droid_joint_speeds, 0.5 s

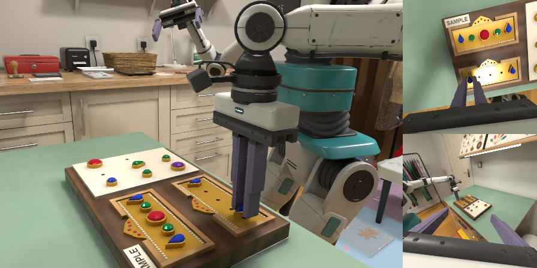R joints 31 45 4 120 -71 85 -8, 412 -151 327, 22 90 -39, 89 -35 -30, 128. L joints 45 78 -49 104 -99 89 41, 399 443 59, 0 0 -100, 31 -95 0, 17. Torso joints 349. Base. Camera 572 832 300, -24 -93 -29, -97 24 3

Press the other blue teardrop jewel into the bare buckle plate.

[0.01, 0.00, -0.02, -0.01, -0.01, 0.00, 0.00, 0.00, -0.05, -0.02, -0.03, -0.03, -0.04, -0.07, -0.01, 1.00, 0.000, 0.000, 0.000, 0.000]
